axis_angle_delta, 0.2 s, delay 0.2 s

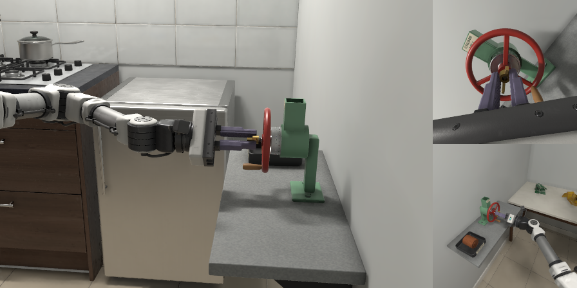R 805 112 115, 100 -1 0, -1 -70 -71, 15. Base. Camera 811 -800 421, -8 94 -33, 100 9 1

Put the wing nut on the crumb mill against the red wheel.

position: 0.4 0.2 -0.1; gripper: 4.4
base: 0.0 0.0 0.0
